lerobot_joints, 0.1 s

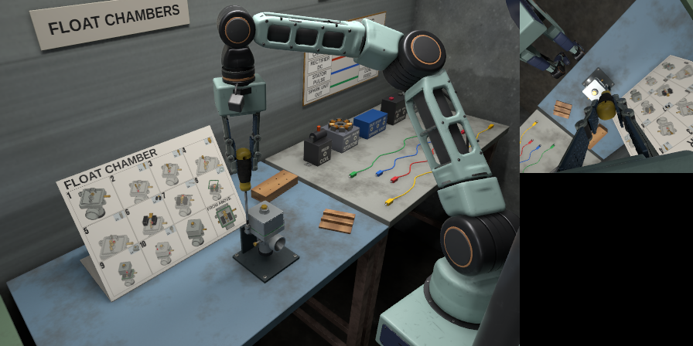R joints 21 44 93 80 -45 100 -95, 445 239 299, 1 -1 -100, 35 94 0, 31. Torso joints 284. Base. Camera -198 622 719, 71 -47 -52, -56 -82 -3
{"j1.pos": 20.7, "j2.pos": 44.3, "j3.pos": 93.2, "j4.pos": 80.1, "j5.pos": -45.4, "j6.pos": 99.5, "j7.pos": -95.0, "grip.pos": 22, "t1.pos": 284.1, "forward.pos": 0.0, "left.pos": 0.0, "turn_left.pos": 0.0}

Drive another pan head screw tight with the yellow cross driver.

{"j1.pos": 20.4, "j2.pos": 40.1, "j3.pos": 87.1, "j4.pos": 80.1, "j5.pos": -40.4, "j6.pos": 96.2, "j7.pos": -72.0, "grip.pos": 16, "t1.pos": 283.5, "forward.pos": 0.0, "left.pos": 0.0, "turn_left.pos": 0.0}
